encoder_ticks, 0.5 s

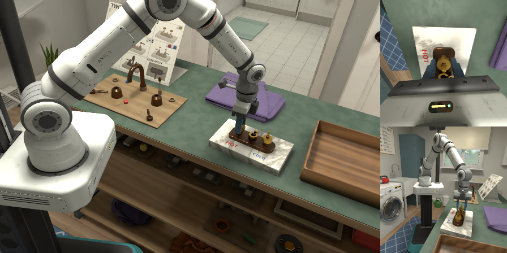R joints -28 44 91 0 45 -132, 585 276 74, 0 0 -100, 34 94 0, 38. Torso joints 579. Base. Camera 461 -622 753, -5 79 -61, 99 10 6
1732,2553,3084,2048,2555,542,38,579,0,0,2048

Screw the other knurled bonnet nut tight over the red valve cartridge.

1732,2553,3082,2048,2558,150,38,579,0,0,2048
